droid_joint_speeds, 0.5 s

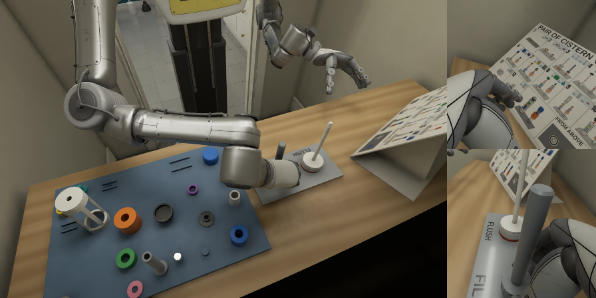R joints 47 26 -56 88 82 -60 -9, 564 41 38, -38 13 -92, 34 94 -1, 32, tips 14 23 134, 25 72 135, 7 71 136, -11 45 62. L joints -32 18 -20 132 -54 -60 141, 399 362 133, 89 -6 -46, -7 -100 0, 104, tips 9 10 133, 25 -112 135, 6 -113 135, -11 -113 131. Torso joints 785. Base. Camera 845 -191 600, -59 18 -79, 33 94 -3

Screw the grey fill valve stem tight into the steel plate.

[-0.74, -0.29, 0.20, 0.54, -2.15, -0.22, 2.10, 0.83, 0.000, 0.000, 0.000, 0.000, 0.000, 0.000, 0.001, -0.002, 0.000, 0.000, 0.002, -0.001, 0.00, 0.00, 0.00, 0.00, 0.00, 0.00, 0.00, 0.00, 0.000, 0.000, 0.000, 0.000, 0.000, 0.000, 0.000, 0.000, 0.000, 0.000, 0.000, 0.000, 0.001, 0.000, 0.000, 0.000]
